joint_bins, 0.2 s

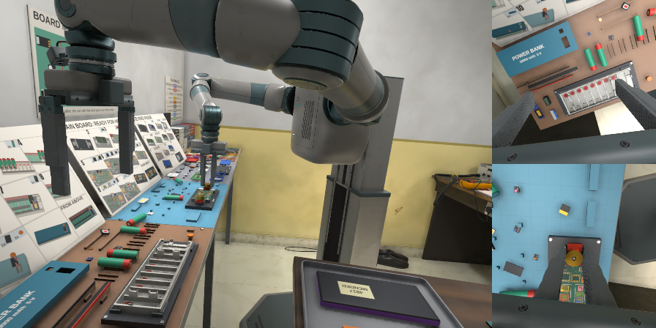R joints 99 31 -115 130 -98 70 -152, 442 -119 44, 0 0 -100, -94 34 0, 26. L joints 101 50 -93 80 -84 97 2, 675 403 214, -1 0 -100, -47 -88 0, 128. Torso joints 715. Base. Camera 533 894 352, -22 -95 -21, -97 21 7

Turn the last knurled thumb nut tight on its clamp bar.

124 129 131 128 127 131 210 34 128 128 128 128 128 128 128 255 129 128 128 128
